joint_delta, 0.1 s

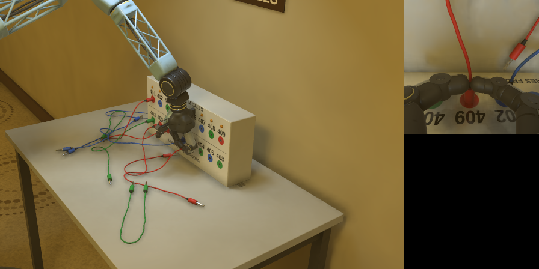R joints -12 62 -38 95 -111 -42 16, 788 -140 68, 17 10 -98, -18 98 7, 1, tips 0 -16 158, 30 126 156, 0 9 159, -30 123 158. Torso joints 663. Base. Camera 138 -1588 888, 40 81 -43, 90 -43 3

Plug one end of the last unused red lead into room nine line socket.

R496498497503503503510499t500504498i500500500m500497499r500502498 B500500500
